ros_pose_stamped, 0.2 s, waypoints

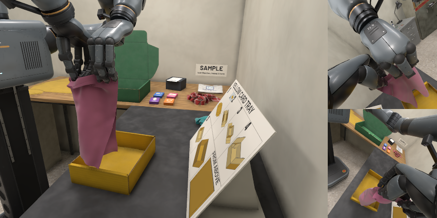R 574 -93 326, 1 -10 -100, -20 97 -10, 0, tips 16 39 123, 24 54 125, 6 55 125, -13 49 121. L 654 -75 330, 2 -11 -99, -22 97 -11, 0, tips 16 -37 125, 24 -53 126, 6 -52 126, -13 -47 121. Base. Camera 1047 -450 444, -48 80 -35, 85 52 1
right_pose: {position: {x: 0.5737, y: -0.0926, z: 0.3260}, orientation: {x: -0.103, y: 0.993, z: -0.048, w: 0.001}}
right_gripper: {position: 0.0000}
right_thumb: {thumb_x: 0.0156, thumb_y: 0.0389, thumb_z: 0.1228}
right_index: {index_x: 0.0241, index_y: 0.0540, index_z: 0.1248}
right_middle: {middle_x: 0.0056, middle_y: 0.0553, middle_z: 0.1245}
right_ring: {ring_x: -0.0127, ring_y: 0.0491, ring_z: 0.1213}
left_pose: {position: {x: 0.6541, y: -0.0752, z: 0.3302}, orientation: {x: -0.108, y: 0.993, z: -0.054, w: 0.002}}
left_gripper: {position: 0.0000}
left_thumb: {thumb_x: 0.0163, thumb_y: -0.0372, thumb_z: 0.1248}
left_index: {index_x: 0.0240, index_y: -0.0532, index_z: 0.1257}
left_middle: {middle_x: 0.0056, middle_y: -0.0524, middle_z: 0.1262}
left_ring: {ring_x: -0.0126, ring_y: -0.0472, ring_z: 0.1209}
base: {forward: 0.0000, left: 0.0000, turn_left: 0.000}

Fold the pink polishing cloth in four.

right_pose: {position: {x: 0.5811, y: -0.1230, z: 0.3228}, orientation: {x: -0.107, y: 0.992, z: -0.064, w: 0.004}}
right_thumb: {thumb_x: 0.0178, thumb_y: 0.0479, thumb_z: 0.1195}
right_index: {index_x: 0.0232, index_y: 0.0474, index_z: 0.1223}
right_middle: {middle_x: 0.0056, middle_y: 0.0520, middle_z: 0.1234}
right_ring: {ring_x: -0.0128, ring_y: 0.0489, ring_z: 0.1208}
left_pose: {position: {x: 0.6613, y: -0.1042, z: 0.3250}, orientation: {x: -0.117, y: 0.991, z: -0.070, w: 0.005}}
left_thumb: {thumb_x: 0.0182, thumb_y: -0.0546, thumb_z: 0.1190}
left_index: {index_x: 0.0230, index_y: -0.0419, index_z: 0.1216}
left_middle: {middle_x: 0.0056, middle_y: -0.0454, middle_z: 0.1230}
left_ring: {ring_x: -0.0129, ring_y: -0.0471, ring_z: 0.1209}
